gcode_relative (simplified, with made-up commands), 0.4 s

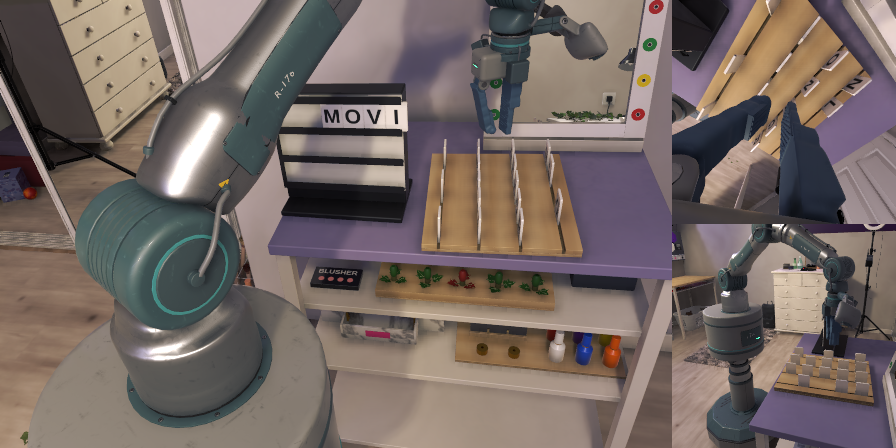R 718 -73 155, -1 1 -100, 77 -64 -1, 18. Camera -179 -437 638, 60 54 -58, 61 -79 -11

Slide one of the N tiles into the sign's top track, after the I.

G91 G1 X19.4 Y-16.3 Z-27.6 A0.1 B0.0 C-16.1 S18.0
